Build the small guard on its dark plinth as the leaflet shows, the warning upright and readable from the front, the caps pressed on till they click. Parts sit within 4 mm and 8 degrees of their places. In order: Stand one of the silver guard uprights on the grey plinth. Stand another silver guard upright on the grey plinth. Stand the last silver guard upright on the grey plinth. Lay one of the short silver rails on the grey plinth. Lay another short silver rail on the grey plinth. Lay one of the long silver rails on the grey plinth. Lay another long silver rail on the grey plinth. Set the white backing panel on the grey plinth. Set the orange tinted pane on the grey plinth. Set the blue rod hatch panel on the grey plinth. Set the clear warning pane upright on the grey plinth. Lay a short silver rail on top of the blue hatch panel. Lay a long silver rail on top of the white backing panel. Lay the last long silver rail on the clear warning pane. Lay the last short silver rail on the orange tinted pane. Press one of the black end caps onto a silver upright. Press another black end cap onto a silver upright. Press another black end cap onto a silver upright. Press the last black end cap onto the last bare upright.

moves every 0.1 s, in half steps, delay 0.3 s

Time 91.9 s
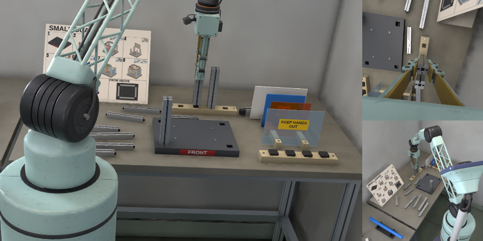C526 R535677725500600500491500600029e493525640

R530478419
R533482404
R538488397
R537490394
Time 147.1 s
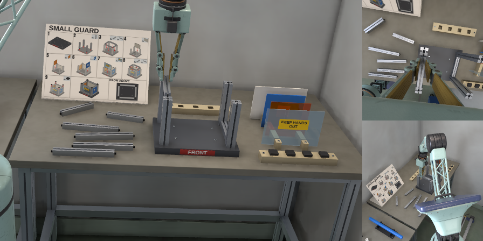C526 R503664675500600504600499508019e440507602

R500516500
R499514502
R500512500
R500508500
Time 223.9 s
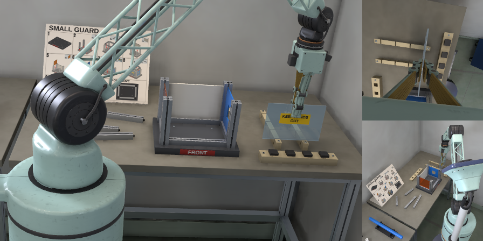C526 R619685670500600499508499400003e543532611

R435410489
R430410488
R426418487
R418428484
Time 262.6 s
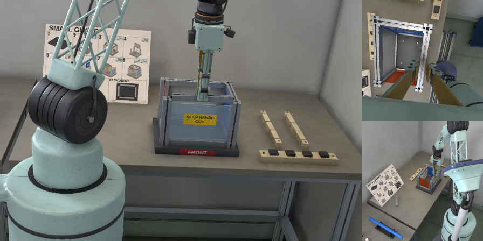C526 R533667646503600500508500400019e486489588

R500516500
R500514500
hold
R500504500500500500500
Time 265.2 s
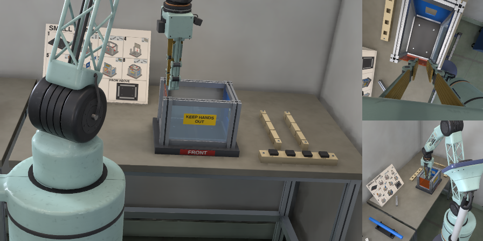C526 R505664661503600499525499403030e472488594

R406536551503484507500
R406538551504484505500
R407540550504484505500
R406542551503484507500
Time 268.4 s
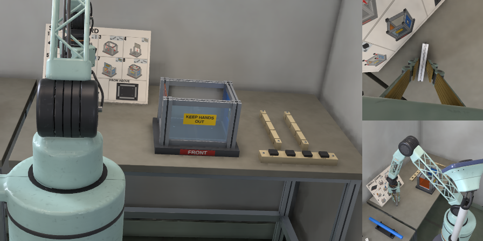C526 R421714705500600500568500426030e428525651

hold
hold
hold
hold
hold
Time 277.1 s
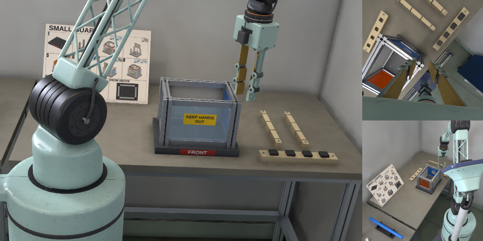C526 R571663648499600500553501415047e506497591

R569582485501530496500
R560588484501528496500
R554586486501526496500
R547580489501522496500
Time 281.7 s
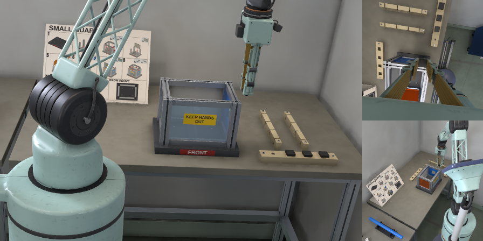C526 R568660657502600500508500400029e504498594

R404496550
R402496549
R402496549
R404496550
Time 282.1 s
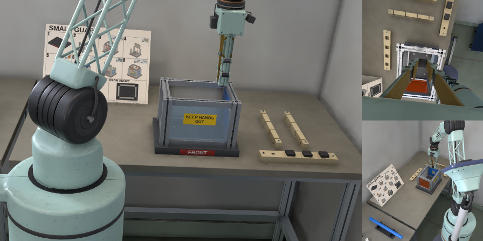C526 R548659667502600499508499400029e493495598

R404496550
R413498544
R425500538
R447510527
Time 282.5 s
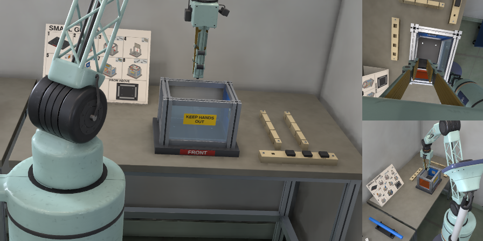C526 R527657678502600499508499400029e482494602

R469520517
R487522508
R495516504
R499508502
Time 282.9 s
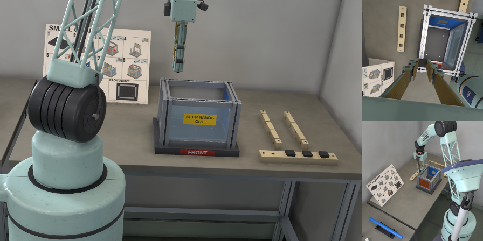C526 R511657686502600499509499400029e475494605

hold
hold
hold
hold
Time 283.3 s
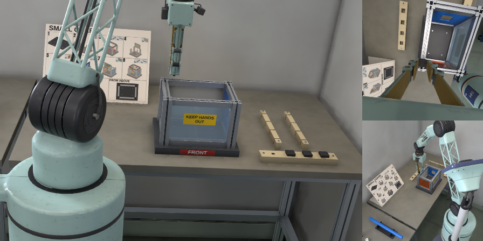C526 R509661687500600500509500400029e476495608

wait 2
R487502498
R471504497
R462506498
R464508499
R478512500
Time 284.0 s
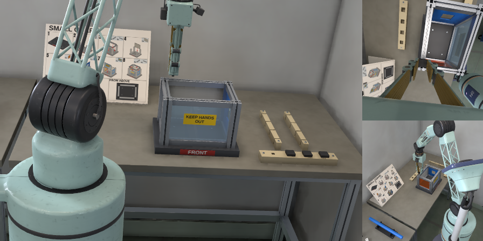C526 R507661686500600500508500400029e475495608

R494518498
R501520498
R500518500
R499516502
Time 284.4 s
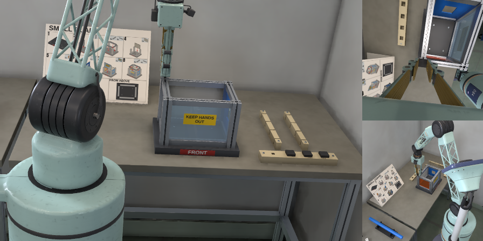C526 R501663686501600500509500400029e472495608

R500516500
R500520500
R500524500
hold
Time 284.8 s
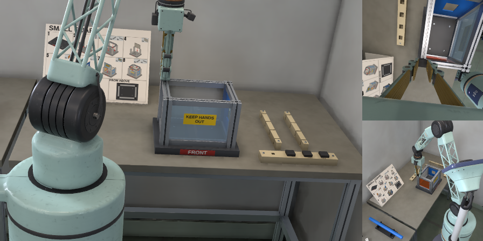C526 R501666686500600500509500400029e473496610

hold
R500514500
R500504500500500500515
R500502500
R500500500
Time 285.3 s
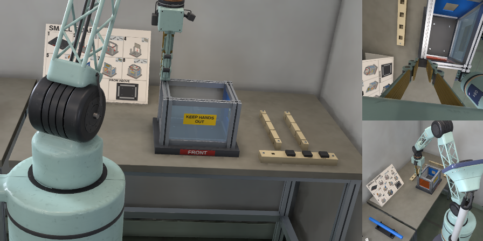C526 R501667686500600500508500400029e473496610

hold
hold
hold
hold
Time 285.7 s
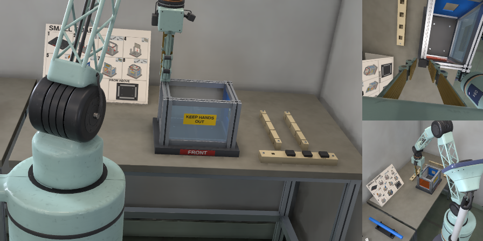C526 R501667686500600500508500400044e473496610

hold
R500484500
R501468498
R512460494
R530466489
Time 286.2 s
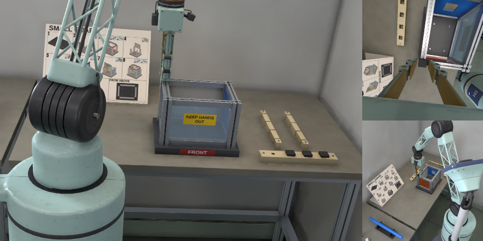C526 R501666686500600500508500400044e473496610

R555482480
R577496471
R591506464
R598508461
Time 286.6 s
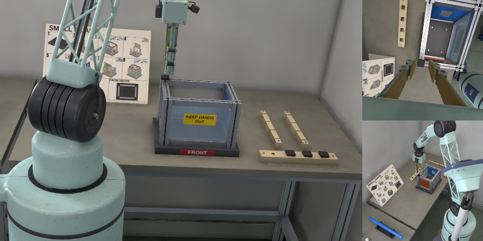C526 R506659684500600500509500400044e473493605

R601508461
R601508461500500497503
R601508461
R601508461
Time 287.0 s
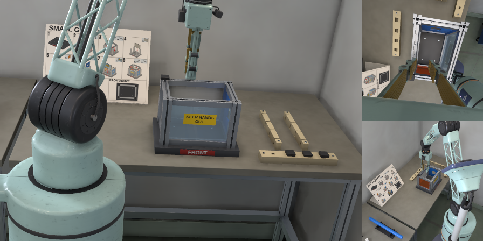C526 R526659677499600501509501400044e482494602

R600508462
R600510462
R600512462
R600514462
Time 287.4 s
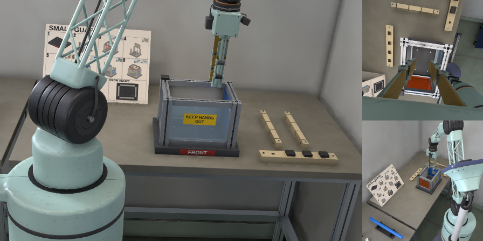C526 R547661668498600501509501400047e494496599

R598522461
R597532463
R593542465
R587550466
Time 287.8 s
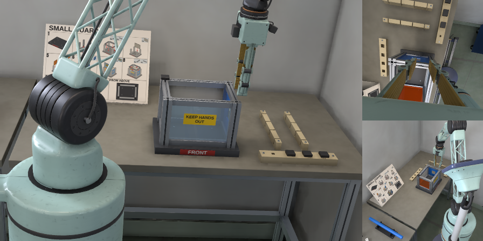C526 R569664660498600501509501400047e506500597

R583560468
R581564469
R582566470
R579566470
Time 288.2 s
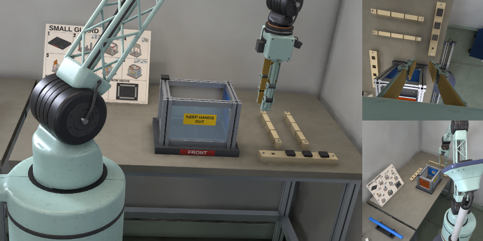C526 R589673653498600501509501400047e521508597

R576562472
R566558475
R547552482
R526544491499500494500
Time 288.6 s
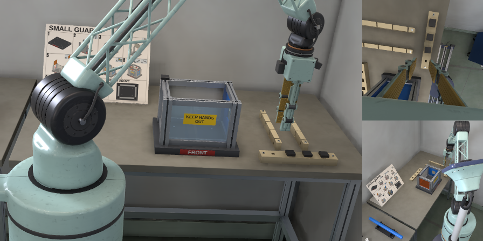C526 R606687646498600500509500400047e536519598

R510530497
R503516500
R499508502
R499502502
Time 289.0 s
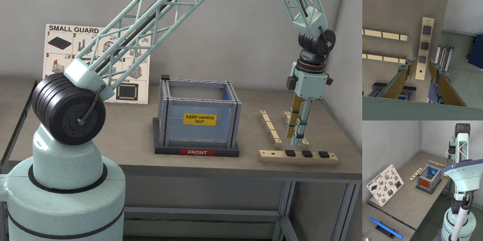C526 R615697643499600500508500400047e546527599

hold
hold
R499516502500500500497
R496532502
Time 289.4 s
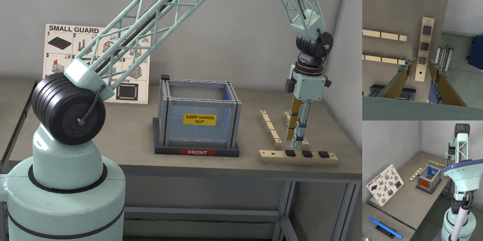C526 R615699643500600500509500400047e547528599

R498542503
R499540502
R500530500
R498518499
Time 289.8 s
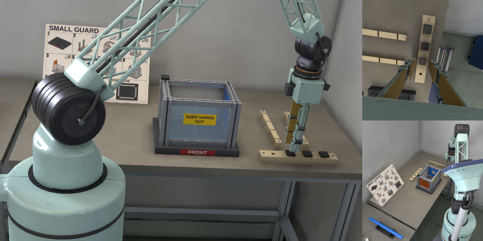C526 R614703643500600500509500400044e548530600

R500506500
R500502500
hold
R500500500500500500460
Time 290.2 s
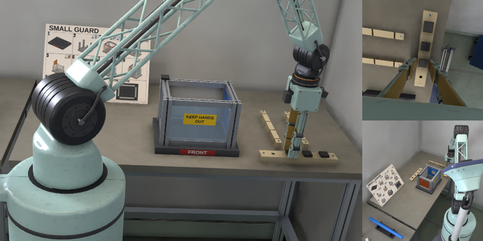C526 R614709643500600500509500400044e551534602

R500500500500500500460
R500500500500500500460
hold
R500498500500500500468
R500500500
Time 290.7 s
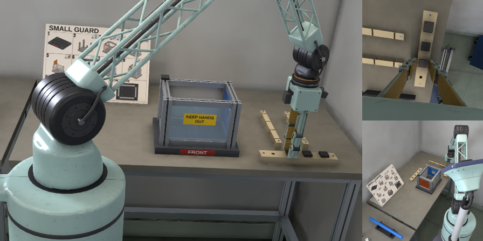C526 R614709643500600500509500400039e551534602

hold
hold
hold
hold
R500484500
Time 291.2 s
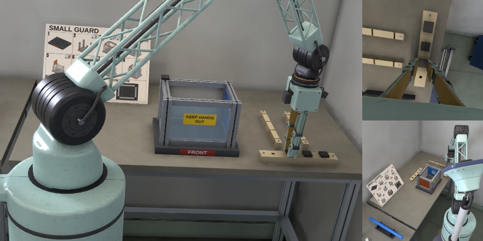C526 R614709643500600500509500400029e551534602

R497466500
R484442501
R470428501
R448416501
R430416502
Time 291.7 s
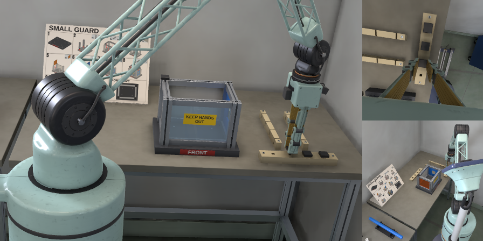C526 R614704643501600500509500400029e549531601

R420420503
R421420501
R421420501
R418422501
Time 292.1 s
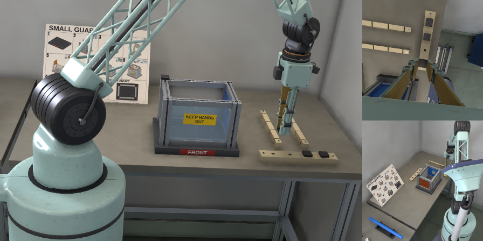C526 R602687643502600501508501400029e536518597

R413430502
R407440503
R398452502
R394464501
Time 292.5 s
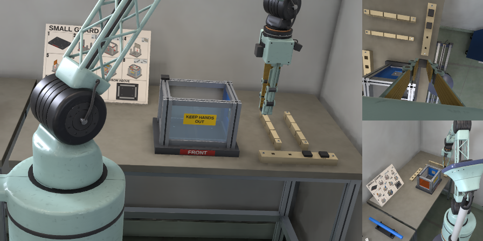C526 R584669643502600501508500400029e518504591

R388478502
R386490503
R386494503
R387494504
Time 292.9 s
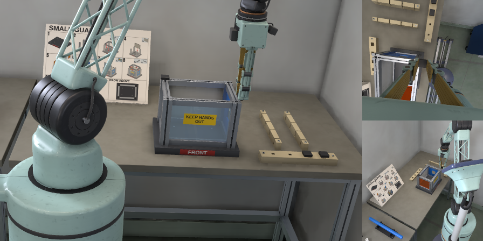C526 R562660644503600500508500400029e501493586

R387492501
R388494502
R396494503
R407498501
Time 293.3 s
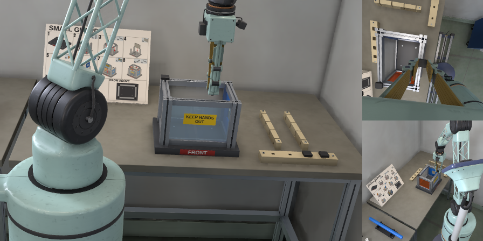C526 R538658644503600500508500400029e486487583

R433508502
R459520503
R482522502
R493516500
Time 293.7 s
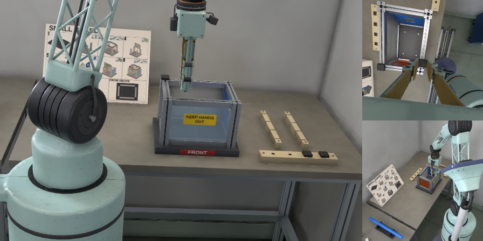C526 R516657644503600500508500400029e474484579

hold
R500504500
hold
hold
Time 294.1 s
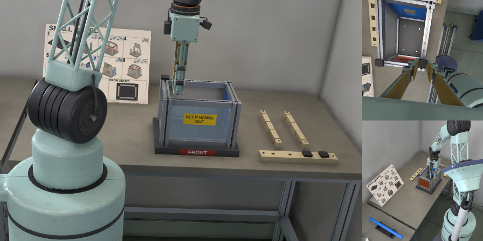C526 R513661644500600500509500400029e474484581

hold
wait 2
R486502500
R471502499
R464506499
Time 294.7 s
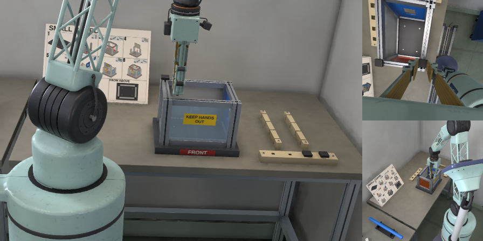C526 R513661644500600500509500400029e474484581

R466508496
R480514498
R493516500
R500520500
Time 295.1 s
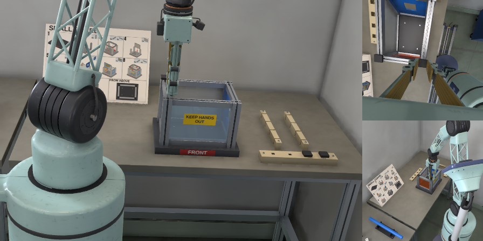C526 R507662644501600500509500400029e471484581

R501518498
R501518498
R500516500
R500518500
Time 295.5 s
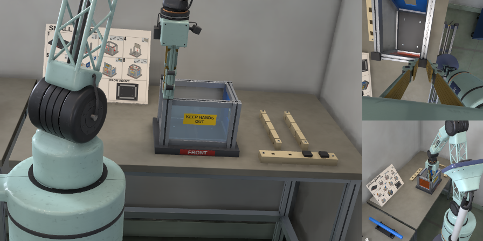C526 R505666644500600500509500400029e472485584

R500522500
R500524500
hold
hold
